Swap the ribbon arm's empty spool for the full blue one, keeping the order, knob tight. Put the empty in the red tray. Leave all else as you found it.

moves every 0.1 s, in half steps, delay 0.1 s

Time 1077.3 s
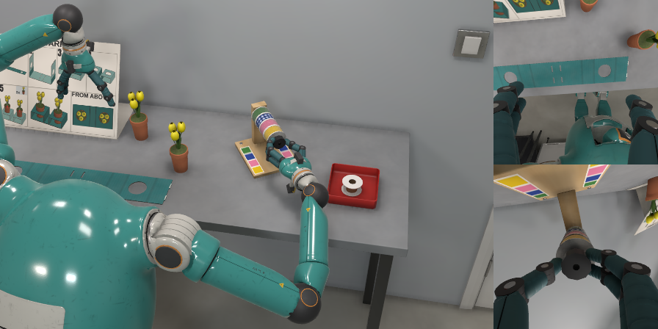C541 R516788592465501594408481465027t500476644i512520646m488521646e524803466 L385747596500600500595500468126t500575645i512426647m488426647e319723593

R504502501490502531500
R504500501488502529500
R504500501488502529500
R506500499488502529500
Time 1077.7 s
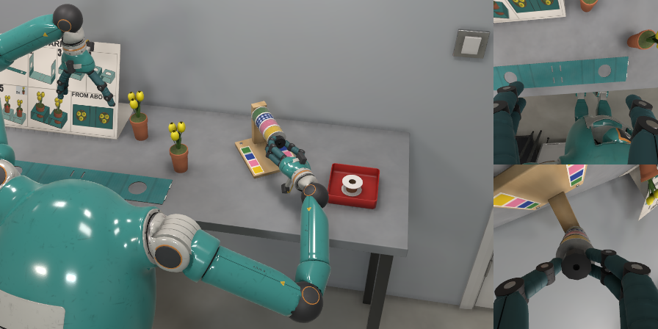C541 R516788592465501594415459468027t500476644i512520646m488521646e525801465 L385747596500600500595500468126t500575645i512426647m488426647e319723593

R506500499492502522500
R500500500501500496500
Ri500475489m500474489
hold
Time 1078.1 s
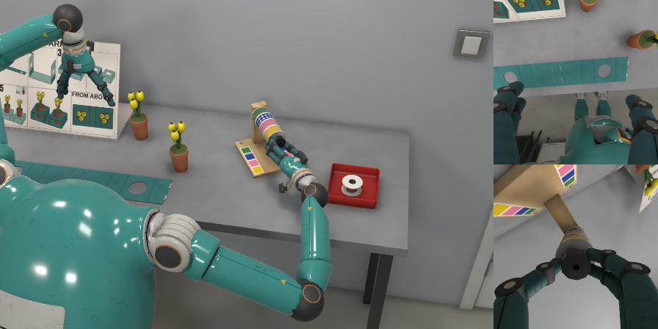C541 R516788592464501593418453469027t500476644i512520646m488520646e526800465 L385747596500600500595500468126t500575645i512426647m488426647e319723593

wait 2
R503502500499500504500
R503502500498500506500
R503502500498502506500
R503500500498502506500
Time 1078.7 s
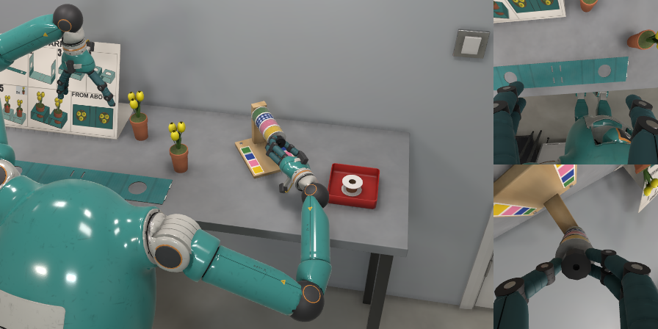C541 R516788592464501593419451469027t500476644i512520646m488521646e526800465 L385747596500600500595500468126t500575645i512426647m488426647e319723593

hold
hold
hold
R503500500497500503500
R503500500498500506500
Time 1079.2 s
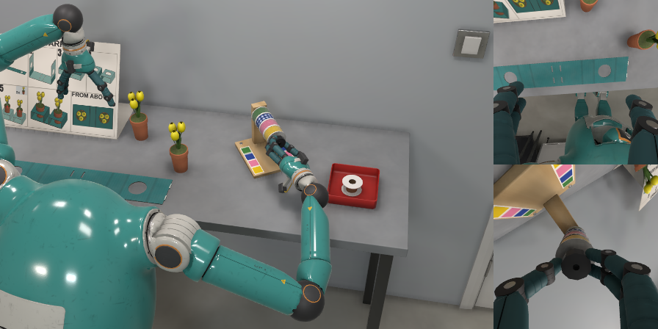C541 R516788592464501593420449470027t500476645i512520646m488521646e526800465 L385747596500600500595500468126t500575645i512426647m488426647e319723593

R503500500496502507500
R502500501496502507500
hold
hold
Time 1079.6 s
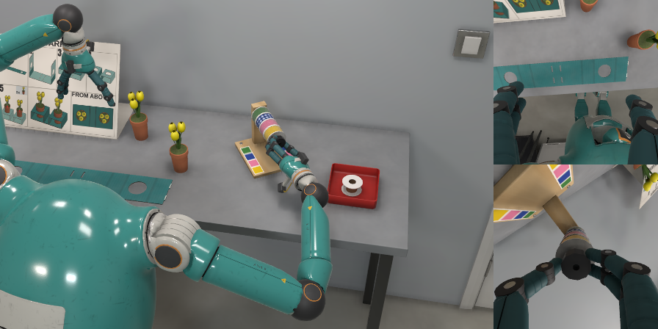C541 R516788592465501594421446471027t500476645i512520646m488521646e526798465 L385747596500600500595500468126t500575645i512426647m488426647e319723593

R503500500500500503500
hold
hold
R502500501497502503500
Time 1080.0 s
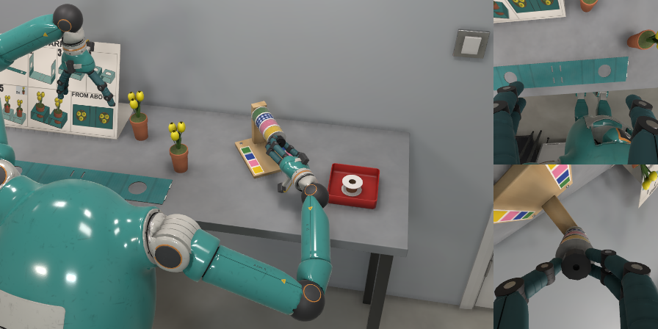C541 R516788592464500593422445470027t500476644i512520646m488521646e526799465 L385747596500600500595500468126t500575645i512426647m488426647e319723593

R502500501496502507500
R503500500496500507500
R501500498496500507500
hold
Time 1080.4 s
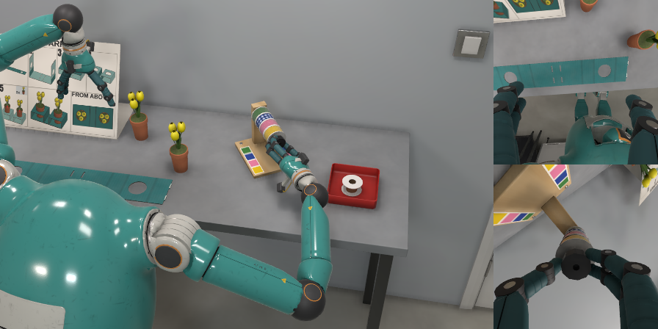C541 R516788592464501593424442471027t500476645i512520646m488521646e526798464 L385747596500600500595500468126t500575645i512426647m488426647e319723593

hold
hold
R502500501499500504500
R502500501498500506500
R500500500496502507500
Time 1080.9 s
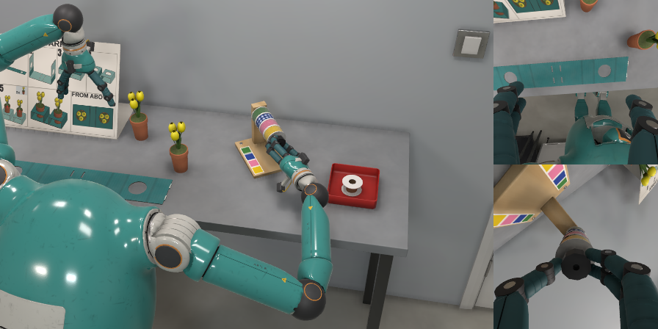C541 R516788592464501593425440472027t500476645i512520646m488521646e526798464 L385747596500600500595500468126t500575645i512426647m488426647e319723593

R500502500496502507500
R502500501498500506500
hold
hold
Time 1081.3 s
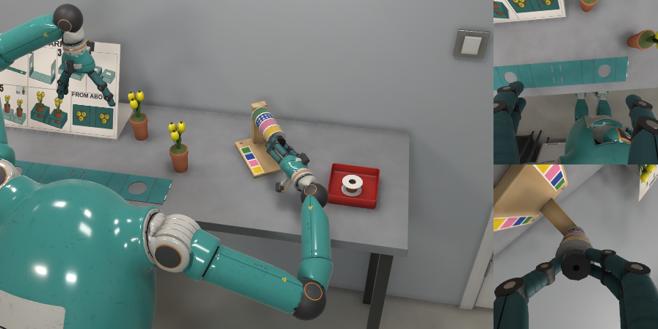C541 R516788592464501593427437473027t500476645i512520646m488521646e527798464 L385747596500600500595500468126t500575645i512426647m488426647e319723593

R502500501499502504500
R502500501496502507500
R502500501496500507500
R502500501496500507500
